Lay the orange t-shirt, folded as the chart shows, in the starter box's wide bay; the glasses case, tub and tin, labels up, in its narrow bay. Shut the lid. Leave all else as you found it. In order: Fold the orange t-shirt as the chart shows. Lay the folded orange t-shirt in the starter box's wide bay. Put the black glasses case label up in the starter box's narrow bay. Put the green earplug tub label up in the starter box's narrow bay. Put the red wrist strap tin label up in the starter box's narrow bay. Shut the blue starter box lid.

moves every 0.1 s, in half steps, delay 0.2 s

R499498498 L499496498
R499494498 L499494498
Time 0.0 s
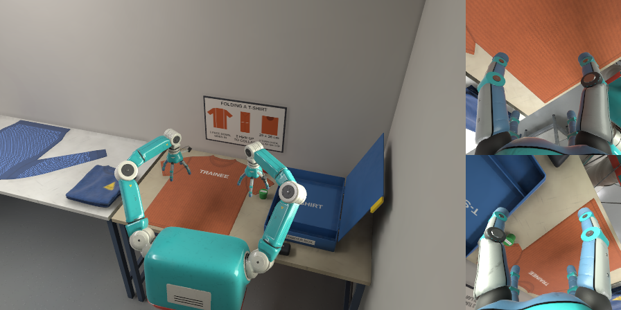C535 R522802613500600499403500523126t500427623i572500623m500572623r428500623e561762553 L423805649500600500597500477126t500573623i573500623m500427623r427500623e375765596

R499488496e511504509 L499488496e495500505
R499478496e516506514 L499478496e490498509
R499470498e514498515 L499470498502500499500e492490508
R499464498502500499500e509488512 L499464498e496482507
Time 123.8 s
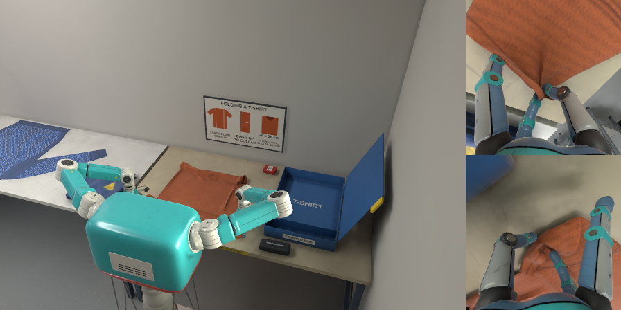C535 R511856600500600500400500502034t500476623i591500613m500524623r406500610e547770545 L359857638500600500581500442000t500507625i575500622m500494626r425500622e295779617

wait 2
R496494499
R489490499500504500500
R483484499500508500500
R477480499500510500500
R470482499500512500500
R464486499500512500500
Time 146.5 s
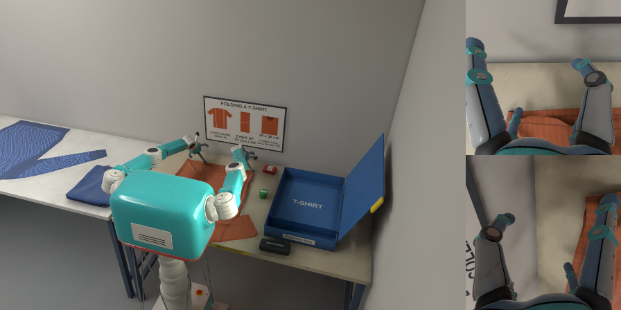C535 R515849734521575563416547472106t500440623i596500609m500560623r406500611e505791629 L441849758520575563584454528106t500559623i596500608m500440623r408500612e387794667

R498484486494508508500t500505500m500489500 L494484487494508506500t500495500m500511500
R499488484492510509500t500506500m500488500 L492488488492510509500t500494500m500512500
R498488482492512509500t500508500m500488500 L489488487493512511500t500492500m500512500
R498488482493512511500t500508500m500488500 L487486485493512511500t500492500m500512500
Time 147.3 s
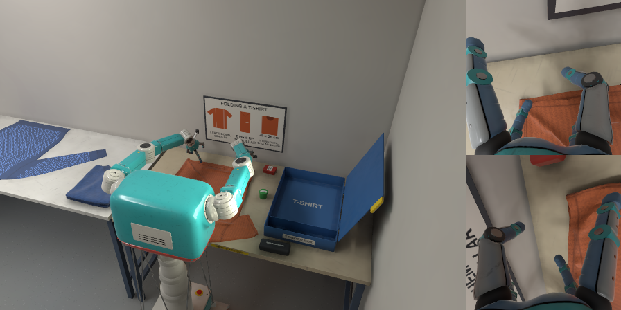C535 R515844727519583552408534480062t500457623i596500609m500533623r406500611e512784628 L437844752519583552592466520063t500543623i596500608m500467623r408500612e379790671

R502492474493512511500t500512500m500496500 L481492481490510509500t500488500m500504500
R504494473490512509500t500509500 L481492481490510509500t500490500
R504494473490512509500t500507497i499500501m500487495r499500499 L481494481491512511500t500493497i499500501m500513495r497500497
R502494474493510511500t500503500i500500499m500499500r498500498 L479496481491512511500t500497500i501500500m500501500r496500496
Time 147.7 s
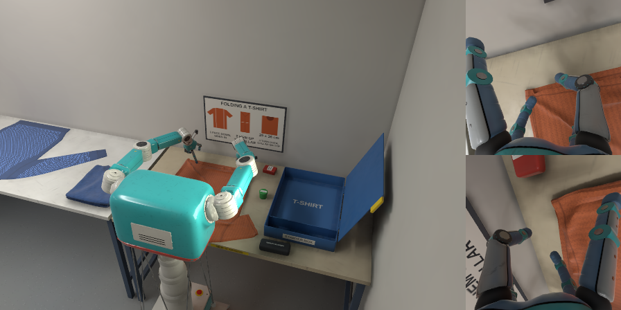C535 R516843722517587546405527486042t500469623i596500609m500525623r406500611e516782627 L434843749517587546595473515043t500531623i596500608m500475623r408500612e375789672

R504494473493510511500t500507498i499500500m500491496 L482494483490512509500t500493498i499500501m500509497r497500497
R503496476490512509500t500515495i498500502m500482491r501500500 L484494482492512509500t500486494i496500503m500517491r499500499
R503496476490512509500t500501500i502500498m500501500r497500497 L484496482492512509500t500499500i500500501m500499500r496500496
R501496477490512509500t500496503m500510504r497500497 L484498482491510511500t500504502m500490503r497500497
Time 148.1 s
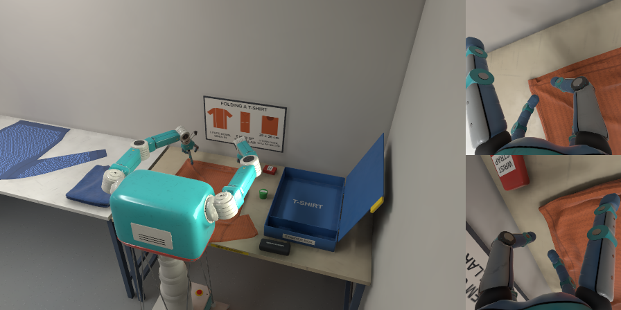C535 R517842716514591538402517493025t500478622i593500611m500517621r407500611e521781625 L429842745514592538598482506026t500522622i596500609m500483621r408500612e371787673

R503498478490512509500t500492504r497500497 L486496483490510509500m500486506
R503498478492512507500r497500497 L488498483490512508500t500503502
R503500478491512505500i503500497 L486502483489514506500i501500499
R501504479489512506500 L486504483489512506500
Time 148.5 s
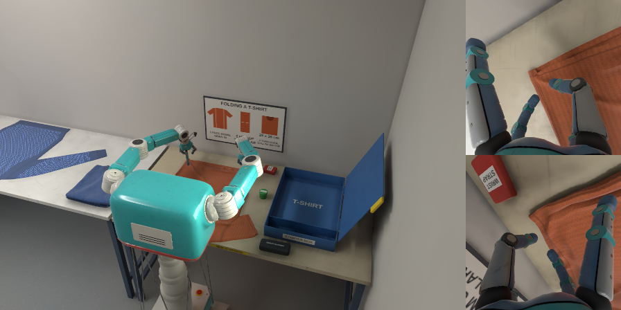C535 R517842711510595530401510502030t500477623i593500611m500521623r408500613e523780624 L426842741510595530599490499030t500522622i595500609m500479623r409500613e370786673

R501508479490514508500 L486506483489512506500
R501508479490514508500 L486508483492512507500
R503510478489512506500 L487510485492512507500
R501512479489512506500e496502501 L488510483489512506500
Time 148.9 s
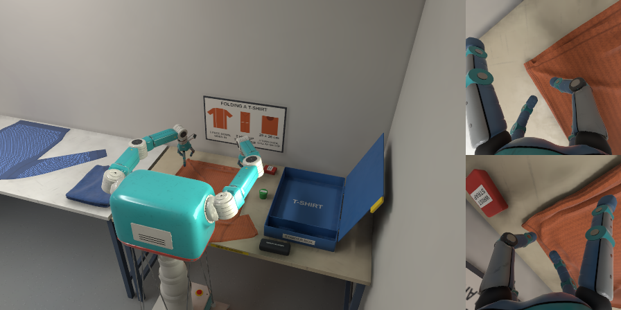C535 R518844707508597522401506511033t500477623i593500611m500523623r409500613e523781624 L423844738509597522599493490033t500523623i596500608m500477623r409500613e369787673

R502514480489512506500 L490512482489514506500
R504514480489512506500 L489514485489514506500
R503518478490512508500 L489516485489512506500
R504518480492514507500 L491516484490512508500
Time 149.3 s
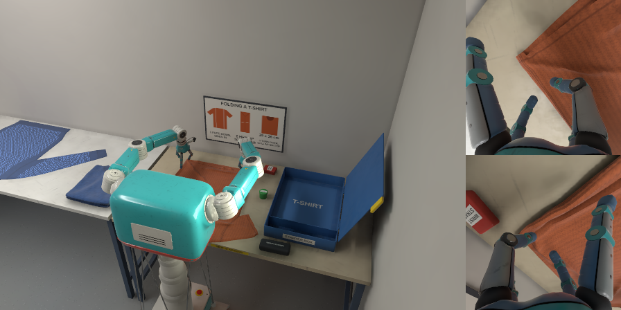C535 R518847703506599514402504519033t500477623i593500611m500523623r409500613e523781624 L421847734506599514598497481033t500523623i596500608m500477623r409500613e369787673

R502514480491512505500 L493516483492512507500
R501512483493510504500 L491514486493510504500
R500510487494508502500 L492510490495506504500
R501506491496504501500 L496506493497504503500
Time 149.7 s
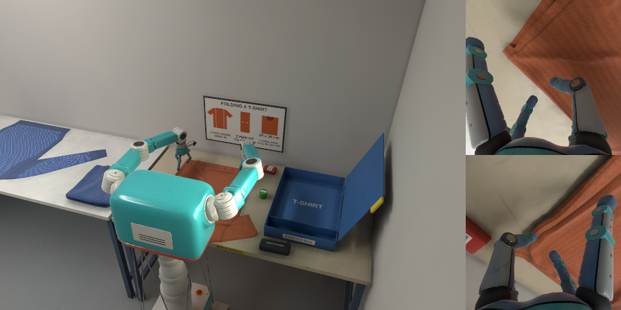C535 R519851699502600506404501528033t500477623i593500611m500523623r409500613e523784624 L419851731502600506596499472033t500523623i596500608m500477623r409500613e371789673

R500502494498502501500 L499502496498502501500
hold
R499496498500500500500
hold
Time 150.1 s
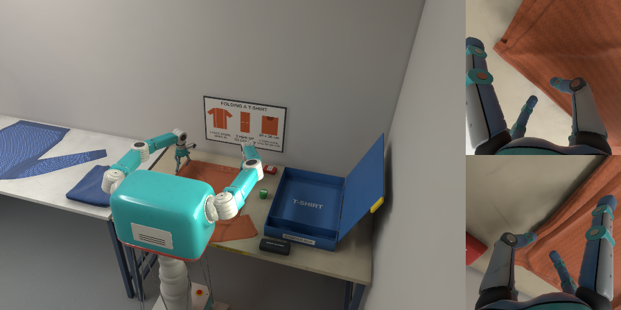C535 R519854697501600503405500532033t500477623i593500611m500523623r409500613e523785624 L418854730501600503595500469033t500523623i596500608m500477623r409500613e372790672

hold
R501498502 L501498502498500501500
R502502508498500501500 L502500508
R502506512 L506504513498500501500
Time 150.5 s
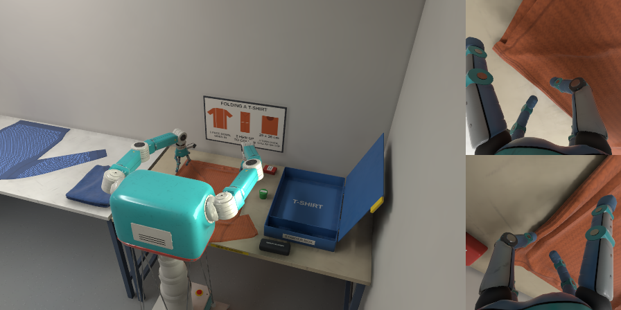C535 R519854697501600503405500532033t500477623i593500611m500523623r409500613e523785624 L418854730501600503595500469033t500523623i596500608m500477623r409500613e372790672

R500506513496500501500 L506508513
R501506508 L504504507
R498506501e432522518 L500500500
hold
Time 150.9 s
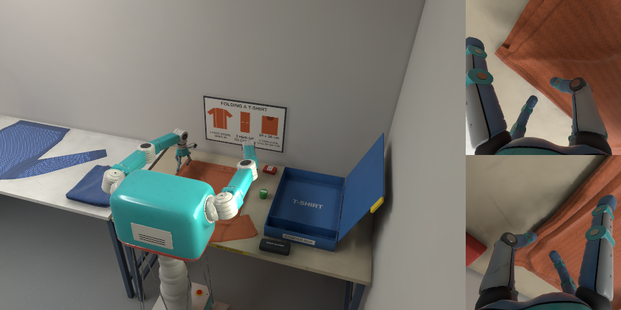C535 R519856699500600501405500532033t500477623i593500611m500523623r409500613e509790628 L419856732500600501595500469033t500523623i596500608m500477623r409500613e385791669

L497498499
hold
R501498497
L499496498498500501500
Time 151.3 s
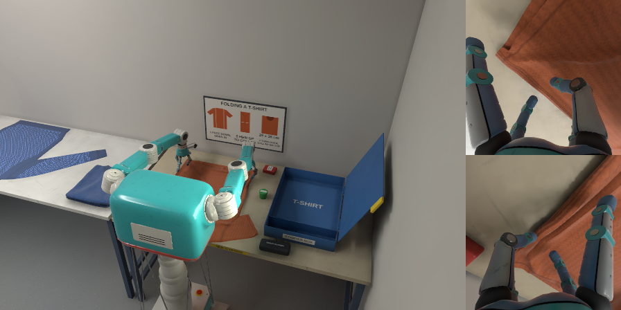C535 R519857700500600500405500532033t500477623i593500611m500523623r409500613e504791629 L419856732500600501595500469033t500523623i596500608m500477623r409500613e385791669

R499496496500500500500
Re506500498 Le504500499
R499496498e510498499 L497496499e490500503
hold
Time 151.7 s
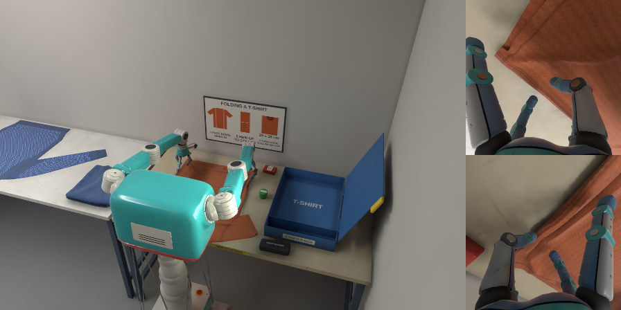C535 R520857699500600500405500532033t500477623i593500611m500523623r409500613e503792629 L419856732500600500595500469033t500523623i596500608m500477623r409500613e389790667

hold
R499502498e528494495 L501502497502500499500
R496506493502500499500 L498510492
R498508486502500499500 L494512489502500499500
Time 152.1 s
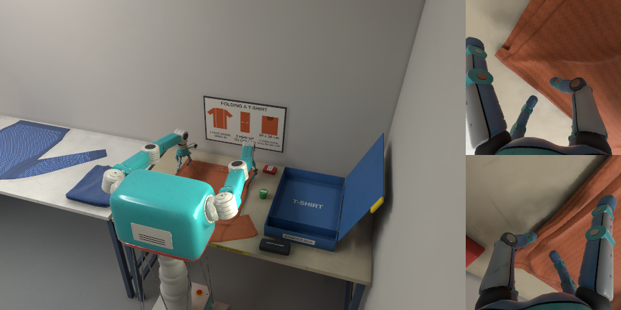C535 R519857700500600500405500532033t500477623i593500611m500523623r409500613e507791629 L419856732500600501595500469033t500523623i596500608m500477623r409500613e387791668

R496508487502500499500 L494510489502500499500
R496508489502500499500 L499510490
R497506490 L498510492502500499500
R498502494502500499500 L498504494
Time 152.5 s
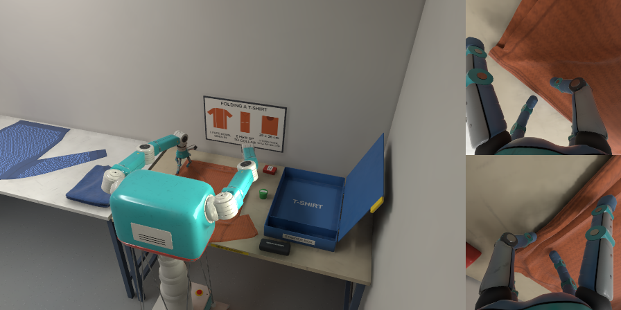C535 R519859698501600502405500532033t500477623i593500611m500523623r409500613e517789626 L418858731500600502595500469033t500523623i596500608m500477623r409500613e379792670

hold
hold
hold
R499498498 L499498498
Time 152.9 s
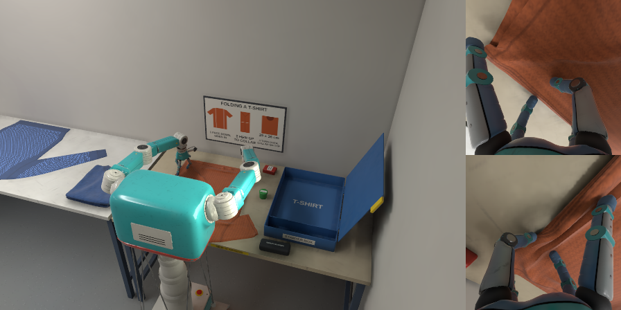C535 R518860697501600503405501532033t500477623i593500611m500523623r409500613e520789625 L418860730501600503595500469033t500523623i596500608m500477623r409500613e376794671

L499500498
hold
hold
hold
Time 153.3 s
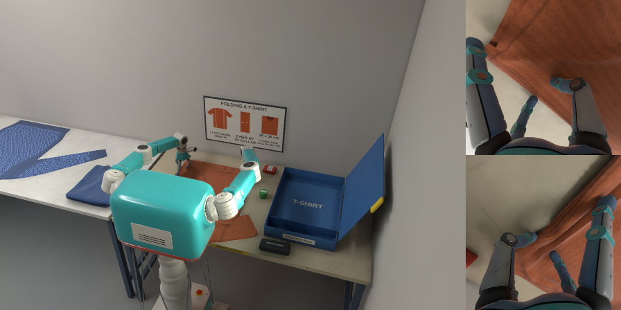C535 R518860697501600503405500532033t500477623i593500611m500523623r409500613e520789625 L418861730501600503595500469033t500523623i596500608m500477623r409500613e376794671

R499498498
R499500498 L499498498
hold
hold
hold
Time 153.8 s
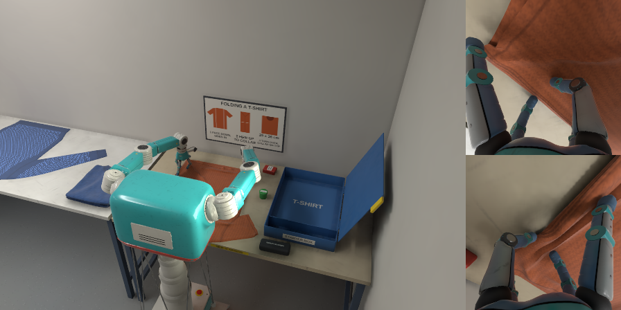C535 R518860697501600503405500532033t500477623i593500611m500523623r409500613e520790625 L418861730501600503595500469033t500523623i596500608m500477623r409500613e376794671

L499498498
R501500497 L499500498
hold
hold
R499500498
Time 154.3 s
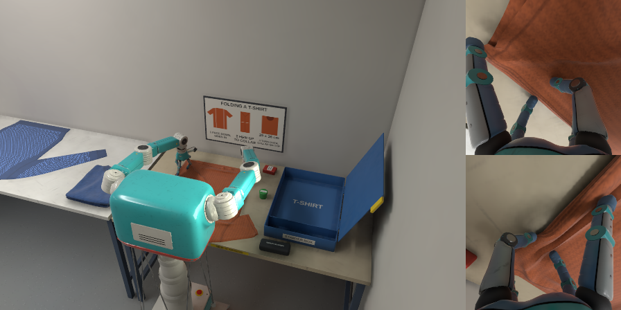C535 R518861697501600503405500532033t500477623i593500611m500523623r409500613e520790625 L418861730501600503595500469033t500523623i596500608m500477623r409500613e376794671

R499502498 L500500500
Rm500501501
L499498498t500501500
hold
Rm500502501
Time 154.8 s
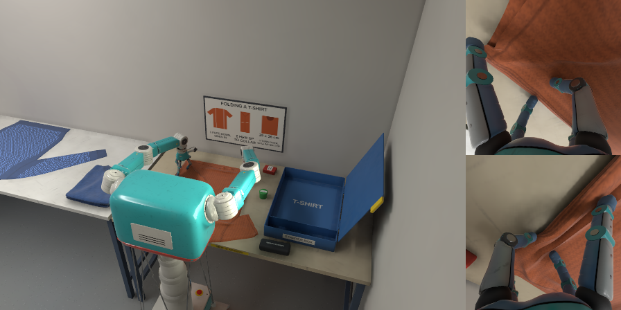C535 R518861697501600503405500532033t500477623i593500611m500523623r409500613e520790625 L418861730501600503595500468032t500522623i596500608m500477623r409500613e377794671

hold
R501502497500500500500
hold
L500500500
hold
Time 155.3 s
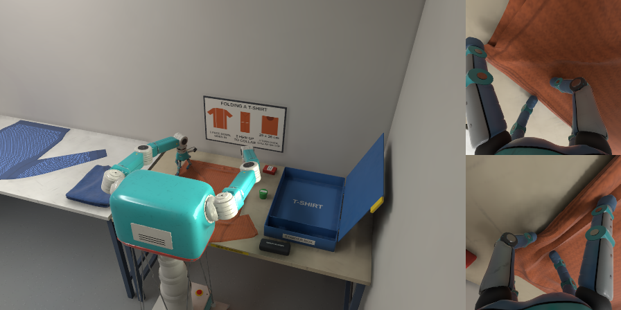C535 R518861697501600503405500532033t500477623i593500611m500523623r409500613e520790625 L418861730501600503595500469033t500523623i596500608m500477623r409500613e376794671

Rm500503502
hold
Lt500501501
hold
L499502498
hold
Rm500503501
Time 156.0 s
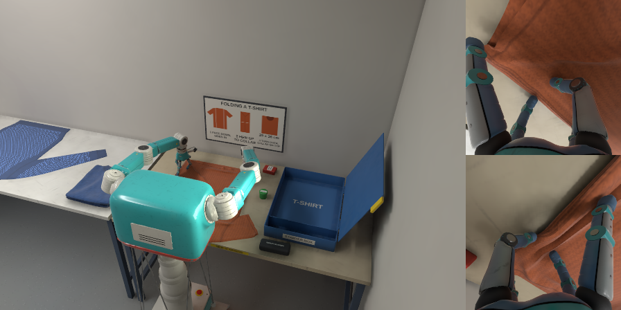C535 R518861697501600503405500532033t500477623i593500611m500523623r409500613e520790624 L418861730501600503595500468032t500523623i596500608m500477623r409500613e377794671

Lt500502501
hold
R499502498
Rt500506500m500496501r495500496 L500502500t500496500m500505500r495500495
R496502499m500495500 L502502499t500495500
R494502500t500506500m500495500 L503502497t500495500m500505500
R494502500t500506500m500495500 L505502496t500495500m500506500
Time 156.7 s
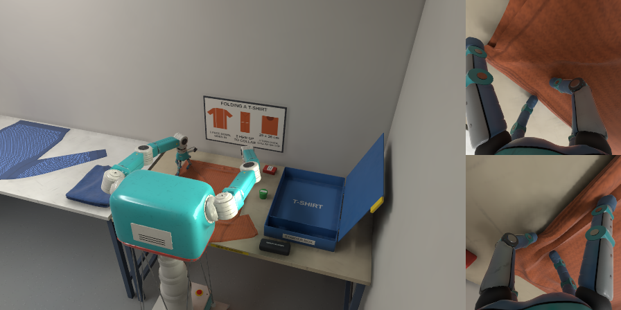C535 R518861697501600503405500532026t500481624i593500611m500520623r406500611e520790625 L419861730501600503595500468027t500520623i596500608m500480623r408500612e377794670

R494502500t500506499m500496500 L505502496t500496500m500505500
R494500502t500506500m500496501 L505502496t500496500m500505500
R494500502t500506500m500496501 L505502496t500496501m500506500
R494500500t500505500m500496501 L505502496t500496501m500505500
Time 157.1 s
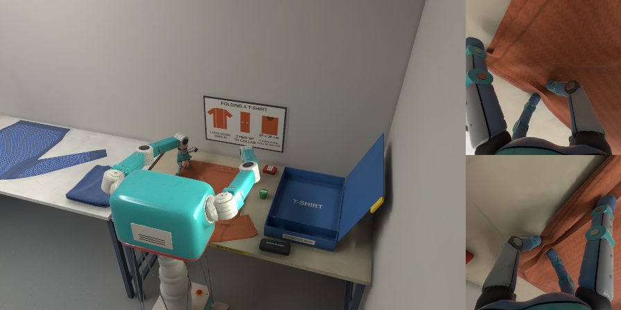C535 R517861697501600503405500532014t500487623i593500611m500515623r404500609e518790625 L420861730501600503595500469016t500514623i596500608m500485623r408500612e378794670

R494500500t500506499m500496500 L505502496t500496500m500506500
R494502502t500506499m500495500 L505502496t500495500m500506500
R492502502 L505502496t500495500m500506500
R494500500t500505500m500496501 L505502496t500495500m500506499
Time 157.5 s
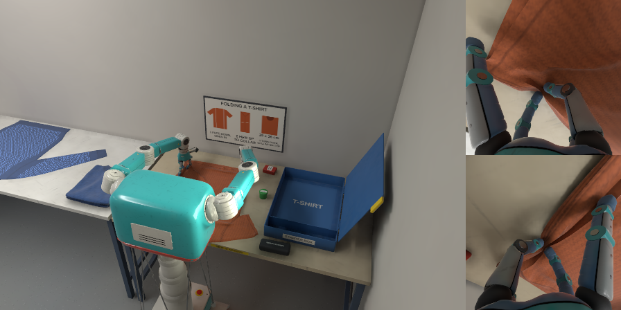C535 R516861698501600503405500532003t500493623i593500611m500510623r404500609e517790626 L421861729501600503595500469005t500509623i596500608m500491624r408500612e379794670

R494502500t500501499m500495500 Lt500495499m500508501
Rm500494500 L502504499t500494499m500502498
Rt500510495i503500497m500490495 Lt500491495i499500501m500513492
Rt500522487i501500499m500476482r502500502 Lt500479487i497500503m500528478r499500499
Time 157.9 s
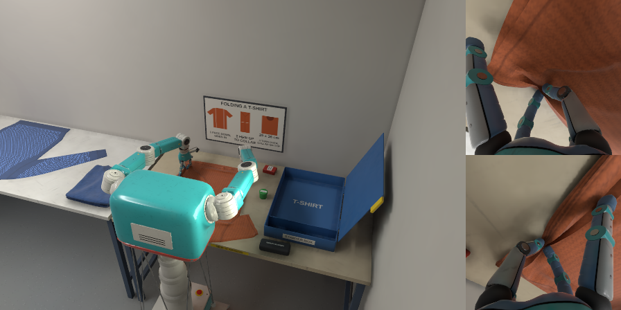C535 R515860698501600503405500532002t500491625i593500611m500507624r404500609e516790626 L422861729501600503595501469000t500507625i596500608m500494626r408500612e380794670

Rt500532477i498500501m500466467r505500504 Lt500472477i495500504m500540463r501500501
Rt500533473i496500503m500463462r507500506 Lt500470475i495500504m500542458r504500503
Ri496500503 Li495500504r504500503
Ri497500502r505500504 Li495500504r504500503
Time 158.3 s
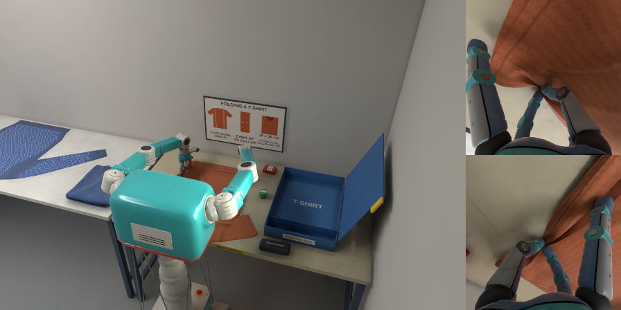C535 R515860698501600503405500532000t500493625i589500615m500506623r408500612e516790626 L422861729501600503595500469000t500505624i592500612m500493625r410500614e381794669

Rm500464463r505500504 L499504498i494500504r505500503
Li494500504r504500502
Ri501500499r503500502 Li494500504
Li494500503r504500502
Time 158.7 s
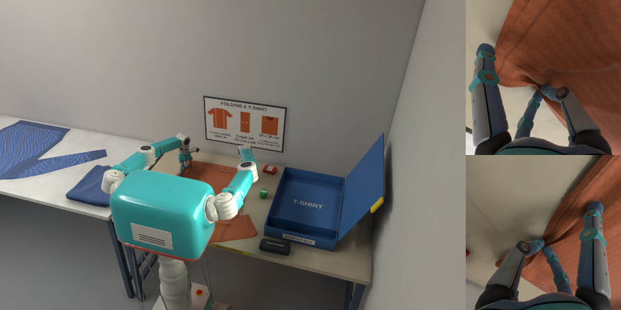C535 R515861698501600503405500532000t500493625i583500619m500506623r414500617e516790626 L422861729501600503595501469000t500504623i586500616m500493625r416500618e380794670

Li494500503r506500503
Rr501500501 Lt500472476i494500503
Ri503500498 Li495500503r505500503
Li496500502r504500502
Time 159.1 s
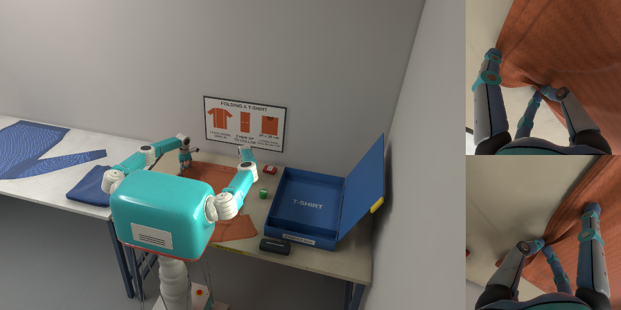C535 R515860698501600503405500532000t500493625i581500620m500506623r415500618e516790626 L422861729501600503595500469000t500504623i579500620m500493625r421500620e380794670

hold
Rr499500500
R497500499
R497498499 L499500498
R497492499r501500500 L501494497
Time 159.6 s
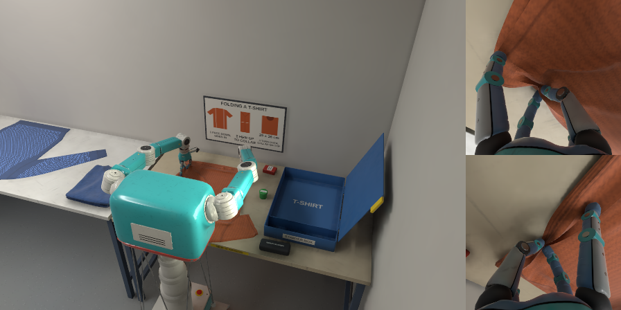C535 R515860698501600503405500532000t500493625i582500620m500506623r416500618e516790626 L422861729501600503595500469000t500504623i575500622m500493625r424500622e380794670

R496484499r502500501 L501486497
R497478499502500499500r503500502 L503476497502500499500
R497474499r504500502 L503472497
R496472499502500499500 L505472496502502499500
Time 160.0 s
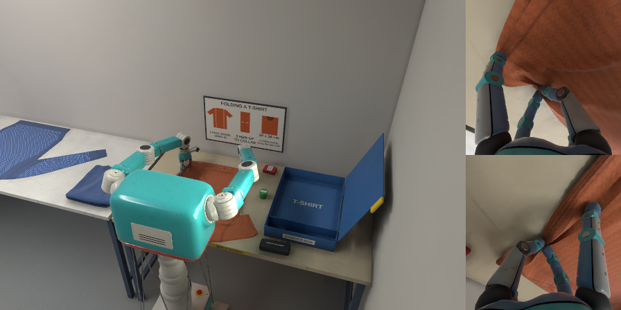C535 R515858698501600503405500532000t500493625i582500620m500506623r418500619e518788625 L423859729501600503595500469000t500503623i575500622m500493625r424500622e379793670

R492472501504500499500r501500501 L509472495504500499500
R488474502r502500501 L512472492504500499500
R482474504504500499500r501500500 L516472491504500499500
R478476505504500499500r498500499 L518474492504500499500
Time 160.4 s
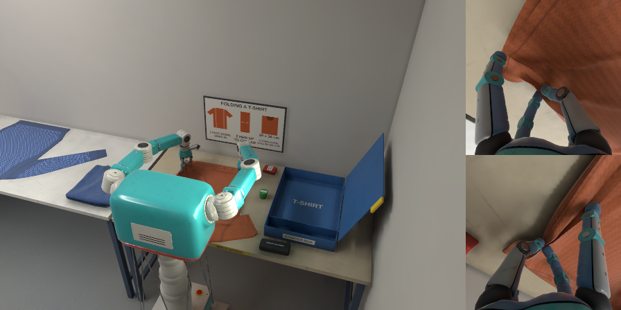C535 R513853699502600505405500532000t500493625i582500620m500506623r420500620e520785625 L425853728501600506595501468000t500503623i575500622m500493625r424500622e376790671

R480480504504500499500r500500499 L520478491504500499500
R478482505504500499500r501500500 L522482489504500499500
R477480505504500501500r500500499 L522482489
R475482506504500501500r502500501e491484505 L522484491504500499500
